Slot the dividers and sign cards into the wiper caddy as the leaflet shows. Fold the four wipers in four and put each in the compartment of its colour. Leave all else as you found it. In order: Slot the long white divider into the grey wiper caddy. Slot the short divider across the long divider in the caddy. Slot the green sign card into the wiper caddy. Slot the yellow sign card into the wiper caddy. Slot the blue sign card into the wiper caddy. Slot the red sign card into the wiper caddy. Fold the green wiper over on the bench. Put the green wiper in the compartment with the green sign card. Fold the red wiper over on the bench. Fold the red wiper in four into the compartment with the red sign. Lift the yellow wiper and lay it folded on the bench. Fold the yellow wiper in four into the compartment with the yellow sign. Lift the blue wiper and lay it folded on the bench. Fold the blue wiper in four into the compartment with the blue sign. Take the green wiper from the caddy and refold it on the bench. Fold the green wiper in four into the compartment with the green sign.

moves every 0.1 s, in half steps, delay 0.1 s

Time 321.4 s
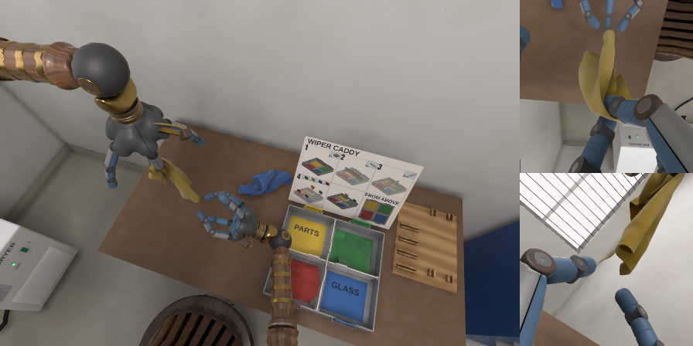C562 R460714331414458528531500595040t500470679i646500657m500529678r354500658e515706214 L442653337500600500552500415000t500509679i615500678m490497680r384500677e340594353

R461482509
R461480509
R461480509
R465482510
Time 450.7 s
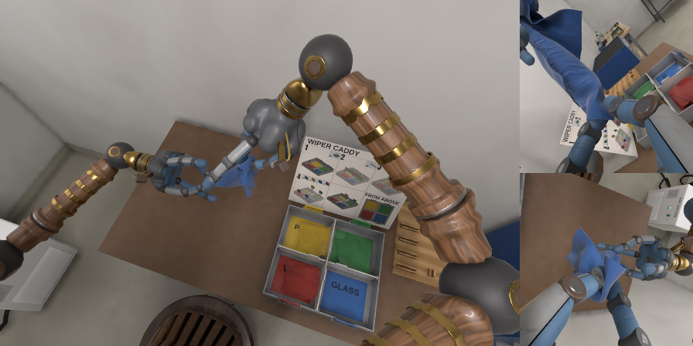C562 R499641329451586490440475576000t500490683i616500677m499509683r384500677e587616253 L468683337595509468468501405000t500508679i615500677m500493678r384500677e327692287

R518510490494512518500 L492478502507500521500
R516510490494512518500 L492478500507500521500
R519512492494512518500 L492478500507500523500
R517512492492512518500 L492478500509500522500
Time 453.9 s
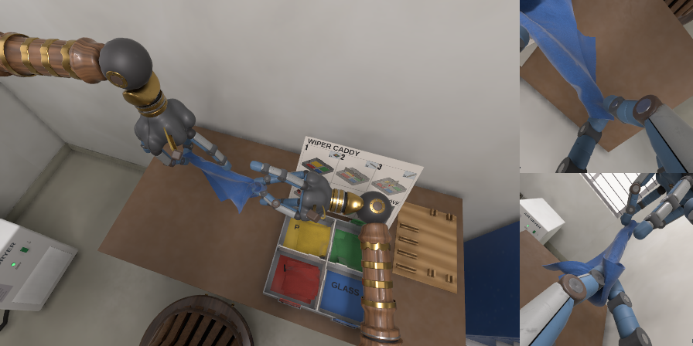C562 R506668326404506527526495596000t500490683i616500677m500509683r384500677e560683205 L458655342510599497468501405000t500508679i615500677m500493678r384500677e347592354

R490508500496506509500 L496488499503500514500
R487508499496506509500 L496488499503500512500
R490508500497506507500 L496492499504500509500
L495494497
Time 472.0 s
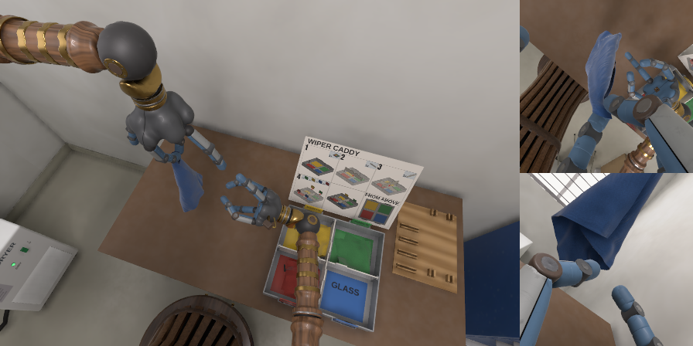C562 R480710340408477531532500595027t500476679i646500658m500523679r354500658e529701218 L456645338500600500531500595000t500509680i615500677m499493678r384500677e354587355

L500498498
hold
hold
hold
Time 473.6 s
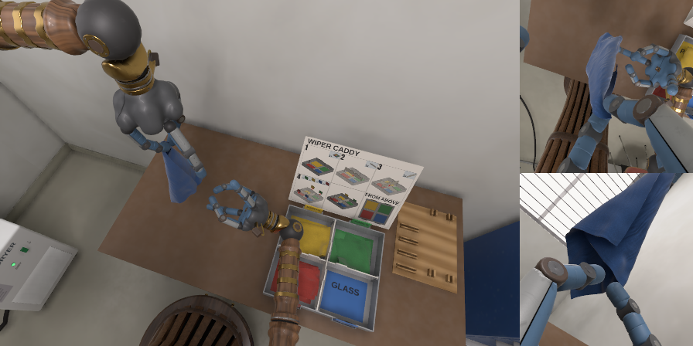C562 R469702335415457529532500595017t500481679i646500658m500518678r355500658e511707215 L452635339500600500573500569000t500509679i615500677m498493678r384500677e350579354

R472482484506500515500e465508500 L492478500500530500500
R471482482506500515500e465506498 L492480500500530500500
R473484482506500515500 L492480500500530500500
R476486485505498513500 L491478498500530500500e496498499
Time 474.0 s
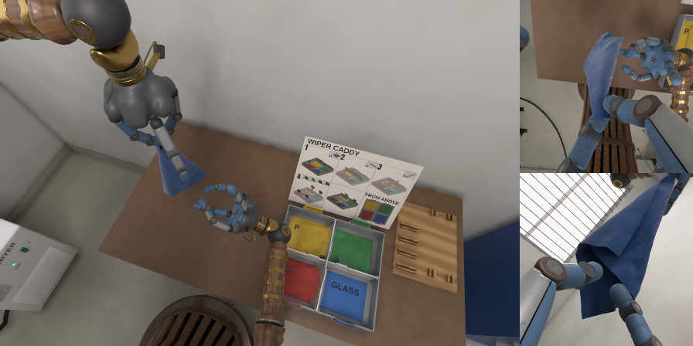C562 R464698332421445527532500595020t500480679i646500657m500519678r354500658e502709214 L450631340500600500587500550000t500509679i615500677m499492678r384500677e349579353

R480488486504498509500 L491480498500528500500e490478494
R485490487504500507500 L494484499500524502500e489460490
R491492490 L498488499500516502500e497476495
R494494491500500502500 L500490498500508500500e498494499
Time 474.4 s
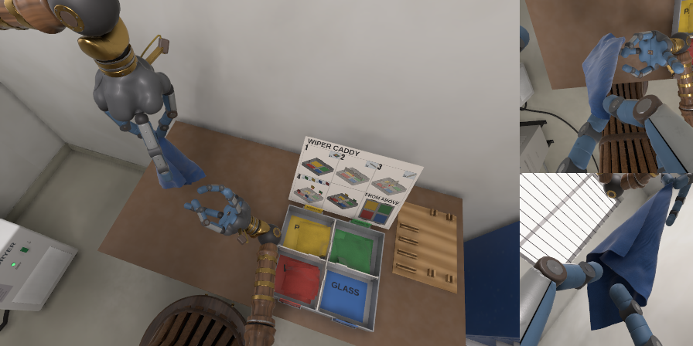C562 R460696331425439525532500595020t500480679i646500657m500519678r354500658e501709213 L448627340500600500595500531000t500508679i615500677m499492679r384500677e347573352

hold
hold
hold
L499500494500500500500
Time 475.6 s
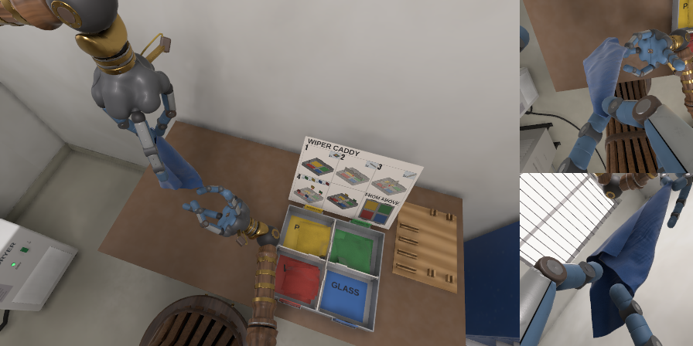C562 R460696330425439525532500595020t500480679i646500657m500519678r354500658e502709212 L449626340500600500596500529000t500507678i615500677m498492679r384500677e346573352

hold
hold
hold
hold
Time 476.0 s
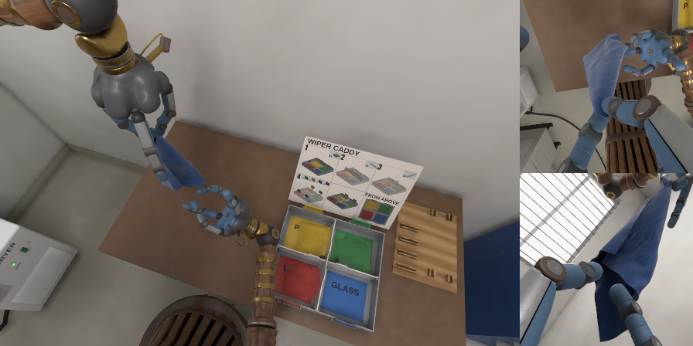C562 R460696330425439525532500595020t500480679i646500657m500519678r354500658e502709212 L449626340500600500596500529000t500507678i615500677m498492679r384500677e346573352

hold
hold
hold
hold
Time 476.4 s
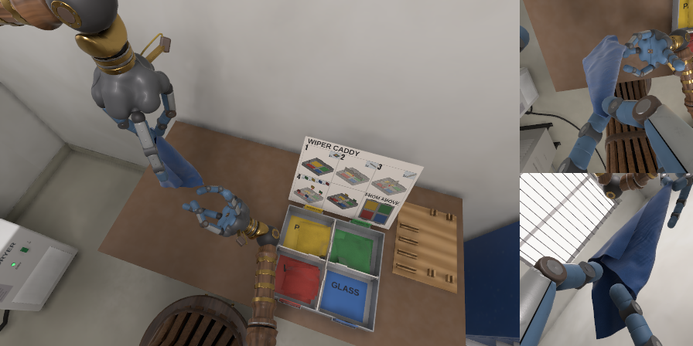C562 R460696330425439525532500595020t500480679i646500657m500519678r354500658e502709212 L449626340500600500596500529000t500507678i615500677m498492679r384500677e346573352

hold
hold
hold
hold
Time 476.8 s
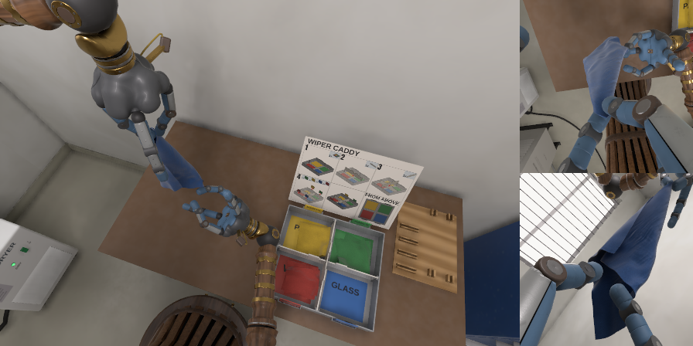C562 R460696330425439525532500595020t500480679i646500657m500519678r354500658e502709212 L449626340500600500596500529000t500507678i615500677m498492679r384500677e346573352

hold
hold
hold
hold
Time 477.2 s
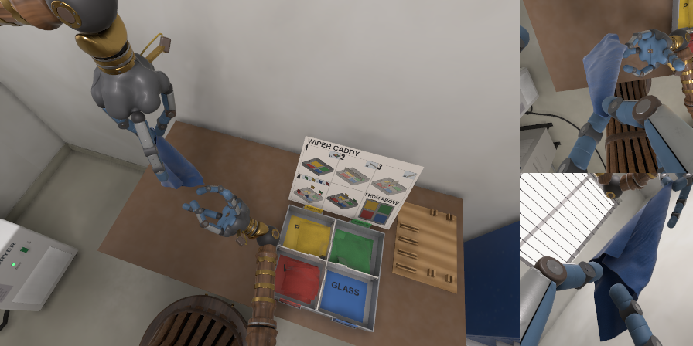C562 R460696330425439525532500595020t500480679i646500657m500519678r354500658e502709212 L449626340500600500596500529000t500507678i615500677m498492679r384500677e346573352

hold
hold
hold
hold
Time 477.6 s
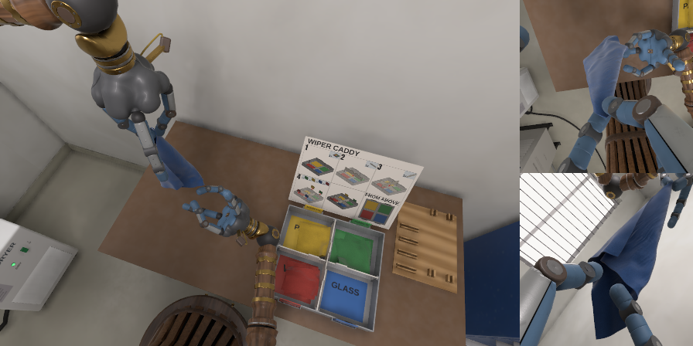C562 R460696330425439525532500595020t500480679i646500657m500519678r354500658e502709212 L449626340500600500596500529000t500507678i615500677m498492679r384500677e346573352

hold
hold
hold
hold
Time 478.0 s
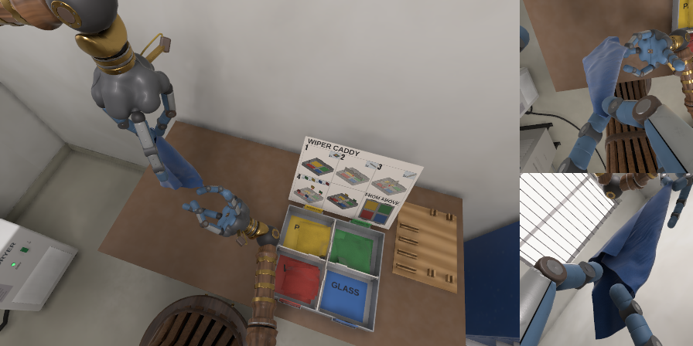C562 R460696330425439525532500595020t500480679i646500657m500519678r354500658e502709212 L449626340500600500596500529000t500507678i615500677m498492679r384500677e346573352

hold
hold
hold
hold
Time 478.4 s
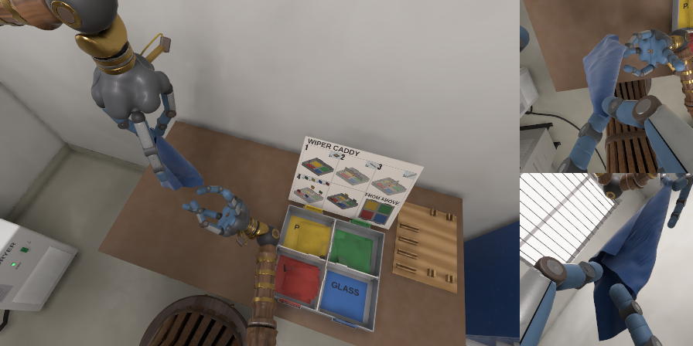C562 R460696330425439525532500595020t500480679i646500657m500519678r354500658e502709212 L449626340500600500596500529000t500507678i615500677m498492679r384500677e346573352

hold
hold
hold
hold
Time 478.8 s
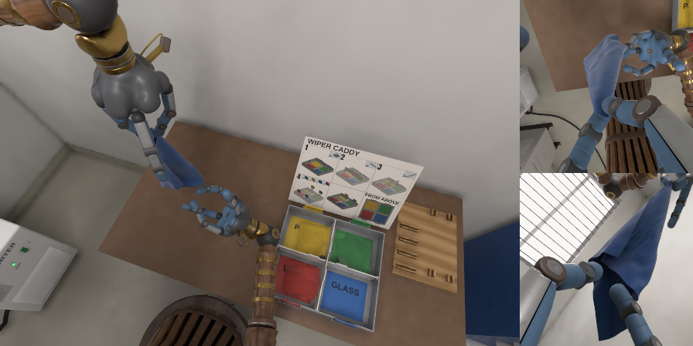C562 R460696330425439525532500595020t500480679i646500657m500519678r354500658e502709212 L449626340500600500596500529000t500507678i615500677m498492679r384500677e346573352

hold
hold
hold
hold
R499496494
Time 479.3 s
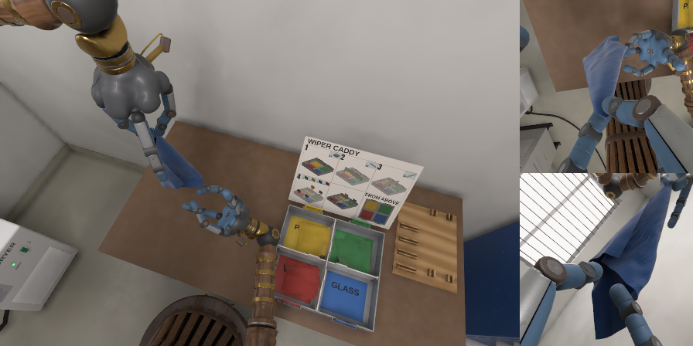C562 R460696330425439525532500595020t500480679i646500657m500519678r354500658e502709212 L449626340500600500596500529000t500507678i615500677m498492679r384500677e346573352

R496494493
R496492491500504502500
R493490487
R492488485502506500500
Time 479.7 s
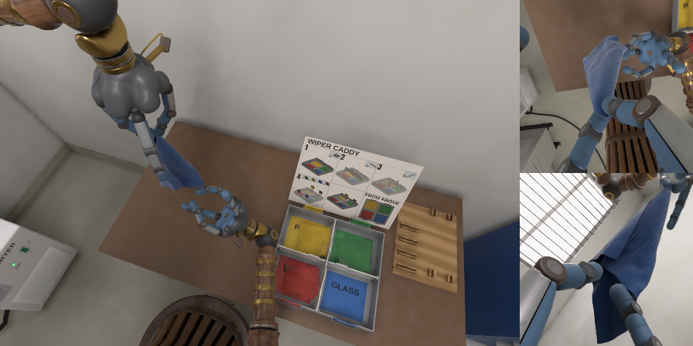C562 R459695329426438526533500594020t500480679i646500657m500519678r354500658e506709210 L449626340500600500596500529000t500507678i615500677m498492679r384500677e346573352

R491488486502508500500
R491488486500506500500e530494481
R489486486500506500500e531492484
R491486490e524494488
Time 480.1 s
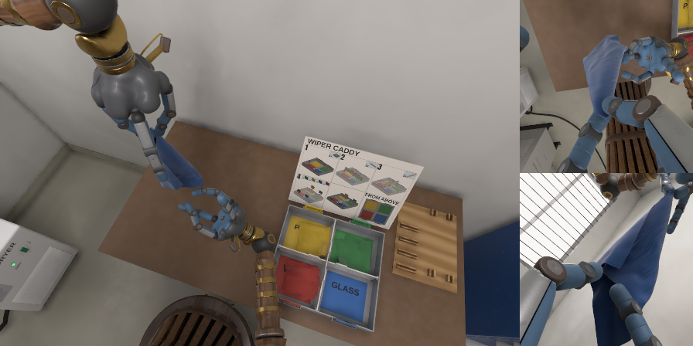C562 R457692326427438530538500592020t500480679i646500657m500519678r354500658e513707205 L449626340500600500596499529000t500507678i615500677m498492679r384500677e346573352

R492486494500502500500e519496495
R491482496e516496500
R492482500e513496503
R492482500e505498505
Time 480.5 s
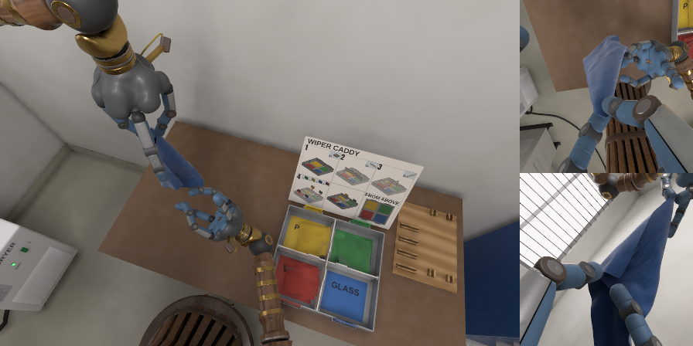C562 R455688326427438531539500592020t500480679i646500657m500519678r354500658e518706204 L449626340500600500596500529000t500507678i615500677m498492679r384500677e346573352

R494482501e499500504
R495484503e496502507
R496486507
R501490512
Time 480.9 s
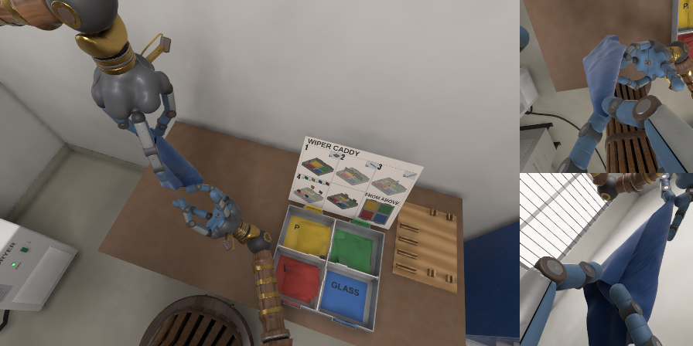C562 R454685328427438530539500592020t500480679i646500657m500519678r354500658e517706205 L449626340500600500596500529000t500507678i615500677m498492679r384500677e346573352

R503494514
R503496512
R502496510
R501498506
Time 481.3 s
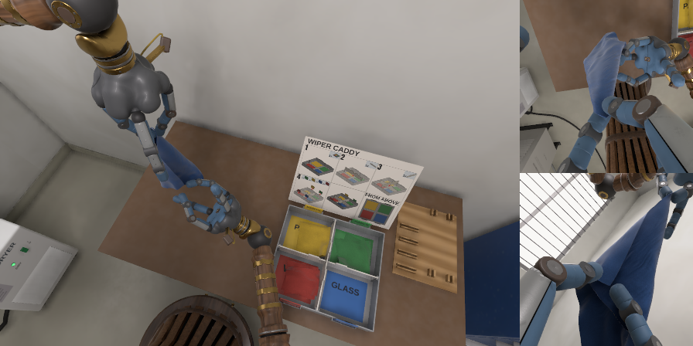C562 R454684331427438530539500592020t500480679i646500657m500519678r354500658e515707207 L449626340500600500596500529000t500507678i615500677m498492679r384500677e346573352

R501498504
hold
hold
hold
hold
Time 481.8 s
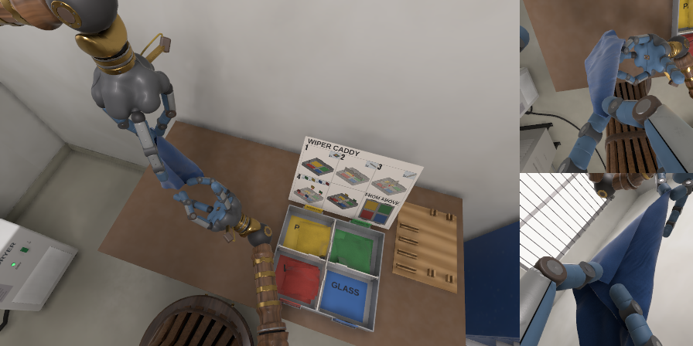C562 R455684332427438531539500592020t500480679i646500657m500519678r354500658e514707208 L449626340500600500596500529000t500507678i615500677m498492679r384500677e346573352

hold
R500500498
hold
hold
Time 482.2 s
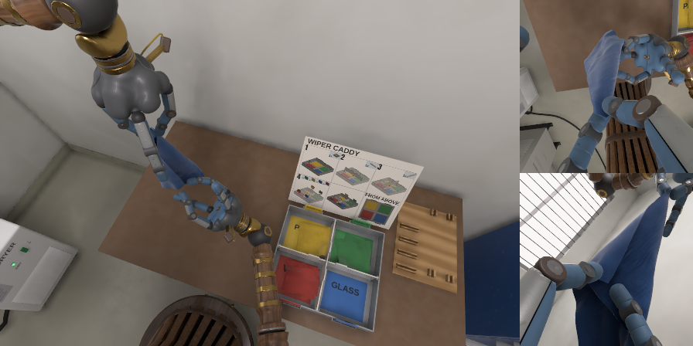C562 R455684332428438531539500592020t500480679i646500657m500519678r354500658e514707208 L449626340500600500596500529000t500507678i615500677m498492679r384500677e346573352

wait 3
R500498498500498500500
R500496500500496500500
R499494502500490498500e478504522
R499496502499486496500e468506528
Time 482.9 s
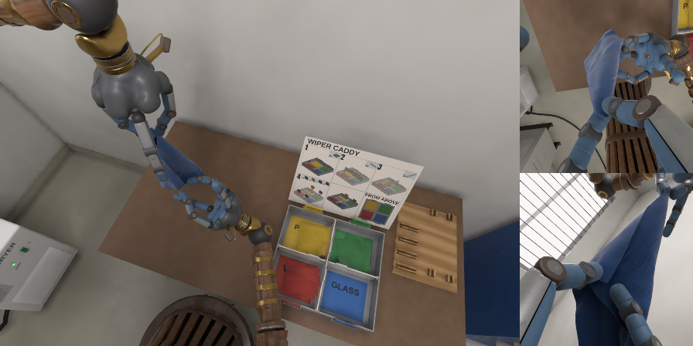C562 R455684333426439528535500594020t500480679i646500657m500519678r354500658e512707210 L449626340500600500596500529000t500507678i615500677m498492679r384500677e346573352

R497498503499484496500
R497498503499484496500
R496496501500484498500
R500496502498484499500
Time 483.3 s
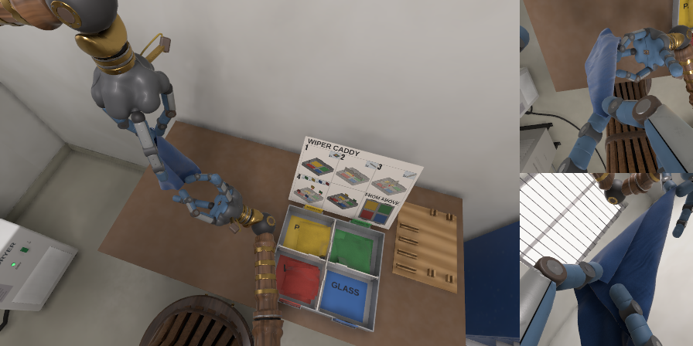C562 R454684334422441518523500597020t500480679i646500657m500519678r354500658e510707217 L448626340500600500596500529000t500507678i615500677m498492679r384500677e346573352

R498494500499482496500e534486539
R498494499501482494500
R495492497498482492500
R495492497498482492500
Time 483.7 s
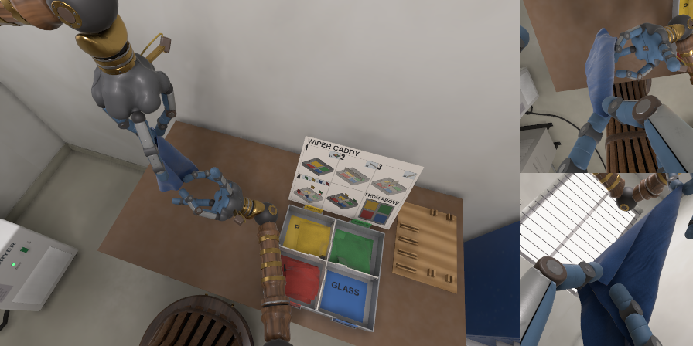C562 R453683334417444507509500600020t500480679i646500657m500519678r354500658e518704226 L449626340500600500596500529000t500507678i615500677m498492679r384500677e346573352

R495492495500480492500
R495492495501482494500
R497494497501486494500
R497496495501490496500
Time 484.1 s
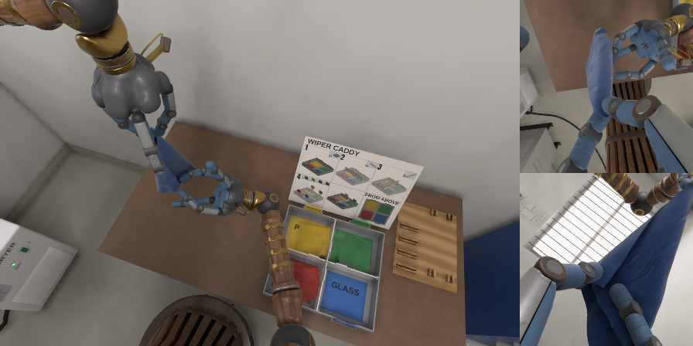C562 R452682333414449496495500600020t500480679i646500657m500519678r354500658e526700234 L449626340500600500596500529000t500507678i615500677m498492679r384500677e346573352

R497496495500494498500
hold
hold
hold
hold
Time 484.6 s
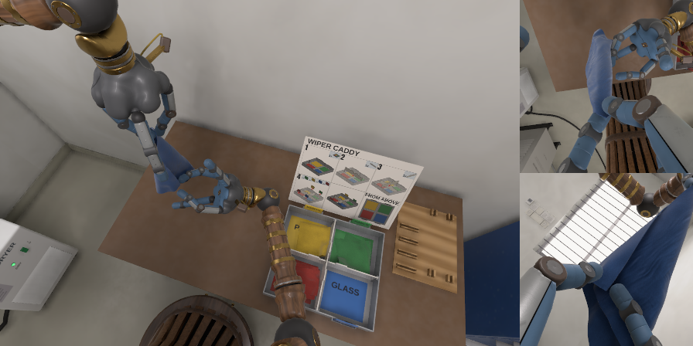C562 R452681333414450493492500600020t500480679i646500657m500519678r354500658e527699235 L449626340500600500596500529000t500507678i615500677m498492679r384500677e346573352

hold
hold
hold
hold
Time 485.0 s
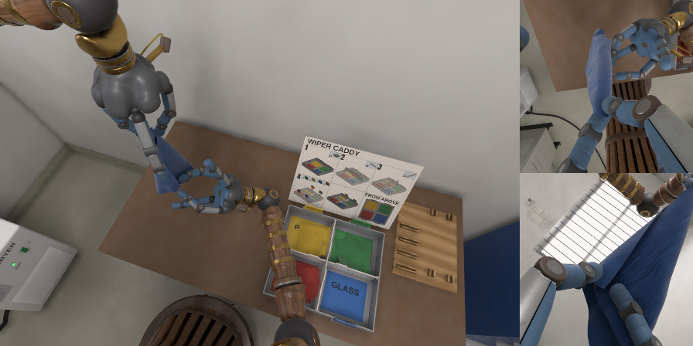C562 R452682333414450494492500600020t500480679i646500657m500519678r354500658e527699235 L449626340500600500596500529000t500507678i615500677m498492679r384500677e346573352

hold
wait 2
R495498497
R489498498
R484498500
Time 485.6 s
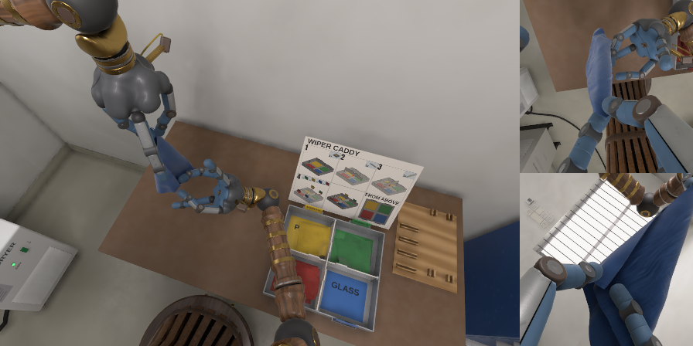C562 R451681333414450494492500600020t500480679i646500657m500519678r354500658e526699235 L449626340500600500596500529000t500507678i615500677m498492679r384500677e346573352

R480498501
R481498496e504496509
R483496490e503498503
R487496487500500498500e498502499
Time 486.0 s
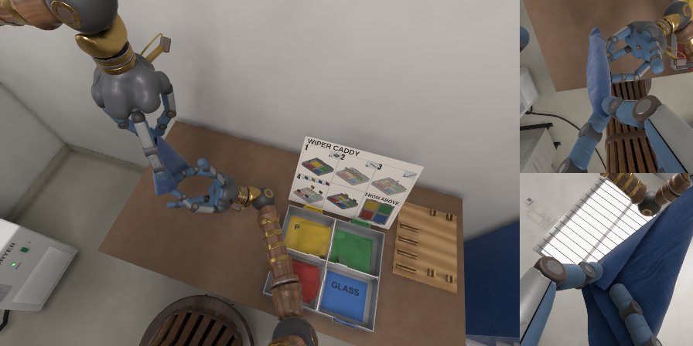C562 R447681333414450493492500600020t500480679i646500657m500519678r354500658e526699236 L448626340500600500596500529000t500507678i615500677m498492679r384500677e346573352

R491498488
hold
R499498494
hold
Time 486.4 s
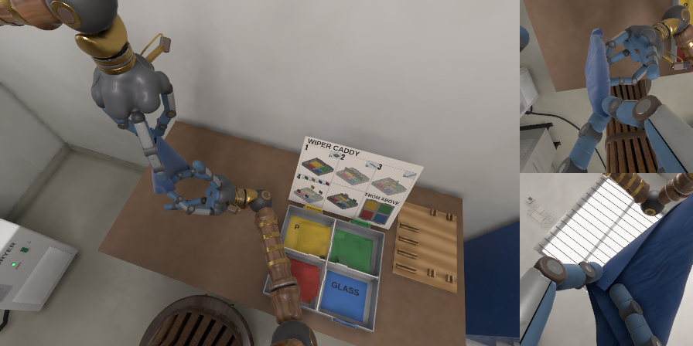C562 R445681332413450494492500600020t500480679i646500657m500519678r354500658e525700234 L449626340500600500596500529000t500507678i615500677m498492679r384500677e346573352

hold
hold
hold
hold
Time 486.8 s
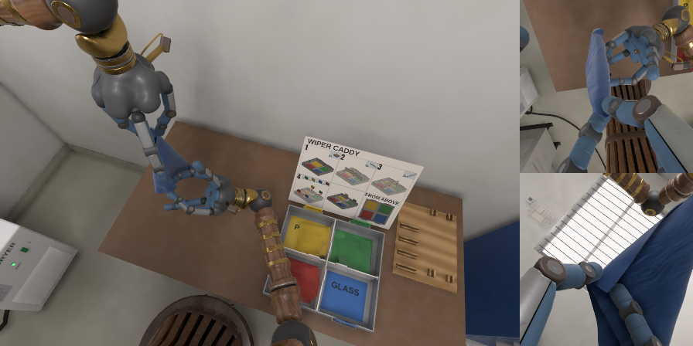C562 R445681331413450494492500600020t500480679i646500657m500519678r354500658e525700234 L449626340500600500596500529000t500507678i615500677m498492679r384500677e346573352

hold
hold
hold
hold
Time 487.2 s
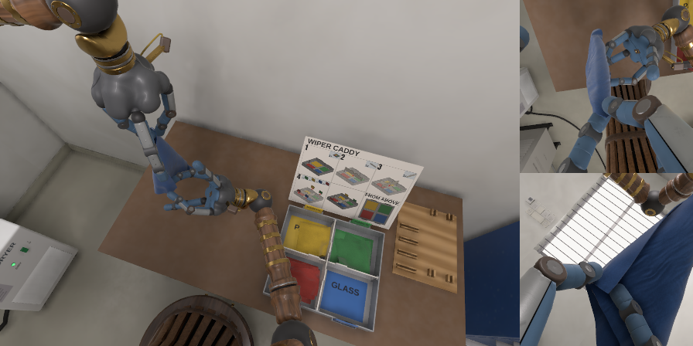C562 R445681331413450494492500600020t500480679i646500657m500519678r354500658e525700234 L449626340500600500596500529000t500507678i615500677m498492679r384500677e346573352

hold
hold
hold
hold
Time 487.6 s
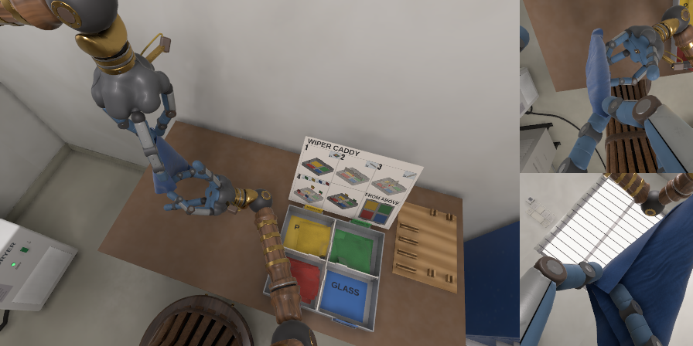C562 R445681331413450494492500600020t500480679i646500657m500519678r354500658e525700234 L449626340500600500596500529000t500507678i615500677m498492679r384500677e346573352

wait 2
R501498498t500504500m500497500
R503498497t500505500m500496500
R503498497t500505500m500495500
R504498499t500505500m500495500
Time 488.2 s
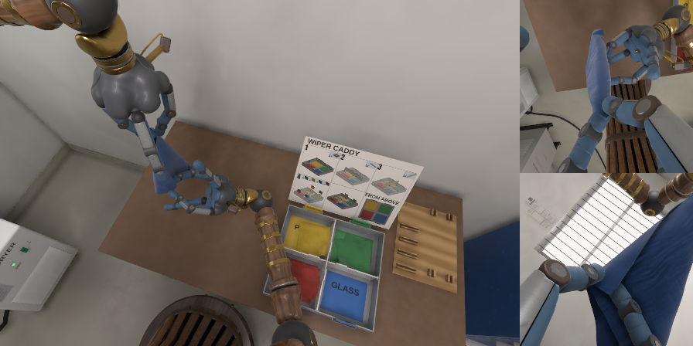C562 R446681331413450494492500600012t500485679i646500657m500516679r354500658e525700234 L449626340500600500596500529000t500507678i615500677m498492679r384500677e346573352

Rt500505500m500495500
Rt500505500m500495500
Rt500506500m500495500
Rt500506500m500495500
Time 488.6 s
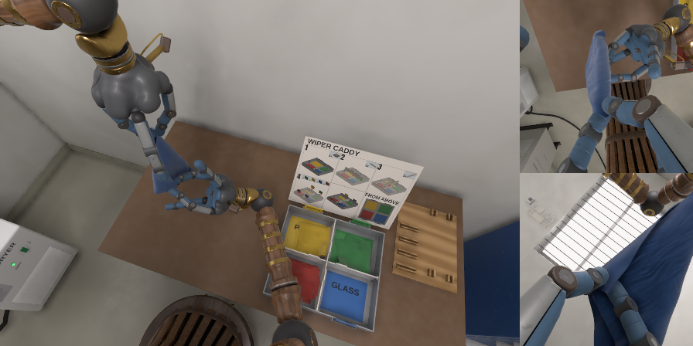C562 R446681332413450494492500600001t500491680i646500657m500511679r354500658e526700234 L449626340500600500596500529000t500507678i615500677m498492679r384500677e346573352

Rt500507500m500493501
Rt500507499m500491500
Rt500511496i499500501m500486495
Rt500522488i495500504m500470480r505500504
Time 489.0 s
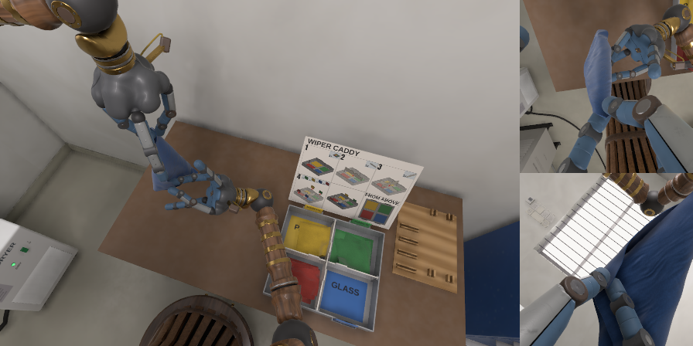C562 R446681332413450494492500600000t500492682i646500658m500510684r354500658e526700234 L449626340500600500596500529000t500507678i615500677m498492679r384500677e346573352

Rt500534478i493500506m500455464r508500506
Rt500537475i492500506m500450458r508500506
Ri492500506r508500506
Ri492500506r508500505
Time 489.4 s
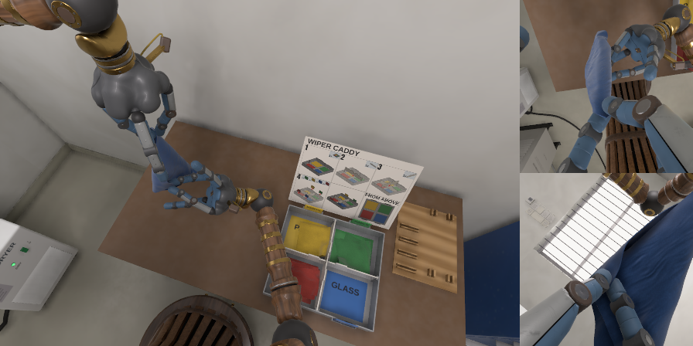C562 R446681332413450494492500600000t500495681i637500665m500511683r363500664e526700234 L449626340500600500596500529000t500507678i615500677m498492679r384500677e346573352

Ri492500505r508500505
Ri492500505r508500505
Ri492500505m500450459r506500504
Ri492500505r506500504
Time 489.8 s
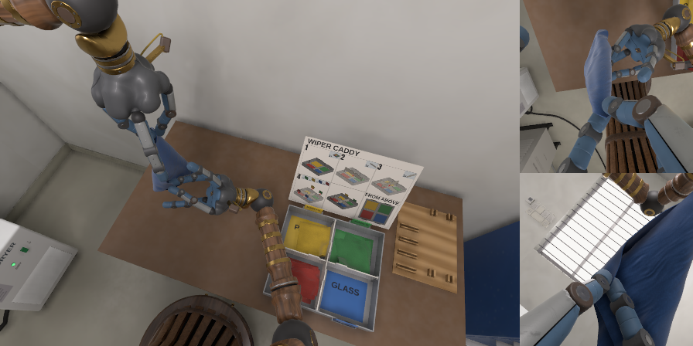C562 R446681332413450494492500600000t500495681i627500671m500511683r373500670e526699234 L449626340500600500596500529000t500507678i615500677m498492679r384500677e346573352

Ri491500505r506500504
Rr507500504
Ri495500502r507500504
Ri496500502r507500503
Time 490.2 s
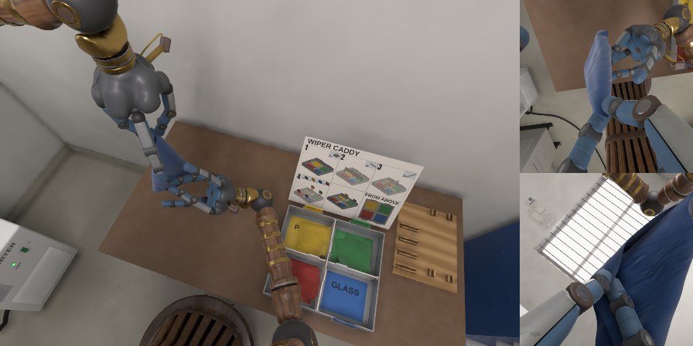C562 R446681332413450494492500600000t500495681i619500676m500511683r380500675e526700234 L449626340500600500596500529000t500507678i615500677m498492679r384500677e346573352

Ri497500501
hold
hold
hold
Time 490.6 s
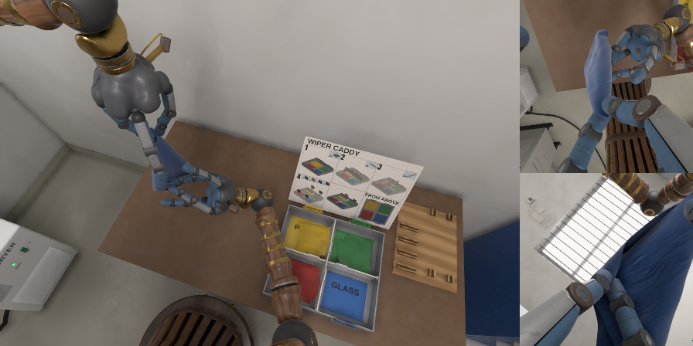C562 R446681332413450494492500600000t500495681i616500677m500511683r385500677e526700234 L449626340500600500596500529000t500507678i615500677m498492679r384500677e346573352

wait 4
R501502494 L499502496500494500500
R501504494 L497504495500488500500
R503506493 L497504495500486500500
R503506493 L497506495500484500500
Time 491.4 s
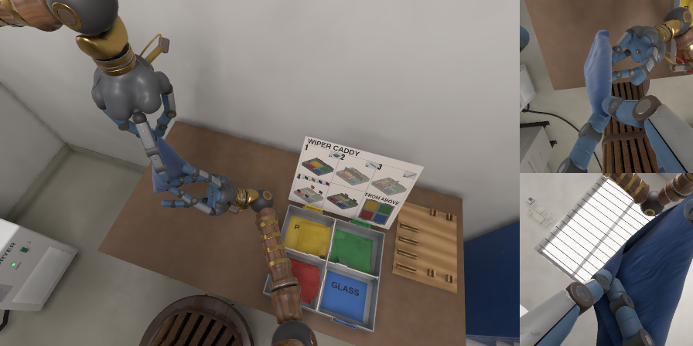C562 R446682331413450494492500600000t500496681i616500677m500511683r385500677e525700234 L448627340500600500594500535000t500507678i615500677m498492679r384500677e346573351

R503506493500500498500 L497506495500482500500m502541465
R504508493499500496500 L497506495500482500500
R504508493499500496500 L497506495500480500500e495492497
R504506493501500496500 L497508495500480500500
